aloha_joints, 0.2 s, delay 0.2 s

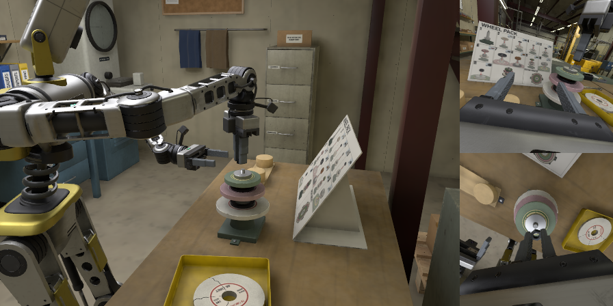R joints 93 6 -81 55 88 -99 -158, 547 -30 220, -1 0 -100, 46 -89 -1, 18. L joints 31 57 -70 121 -59 -40 -70, 481 138 158, 91 -40 5, -41 -91 0, 86. Torso joints 461. Base. Camera 530 -950 544, -1 95 -32, 100 1 -1
[0.539, 1.001, -1.216, 2.114, -1.031, -0.704, -1.216, 0.78, 1.626, 0.100, -1.419, 0.954, 1.533, -1.736, -2.764, 0.16, 0.461, 0.000, 0.000, 0.000]

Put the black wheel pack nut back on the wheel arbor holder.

[0.539, 1.002, -1.216, 2.113, -1.033, -0.702, -1.213, 0.78, 1.602, 0.076, -1.425, 0.915, 1.509, -1.706, -2.792, 0.00, 0.461, 0.000, 0.000, 0.000]
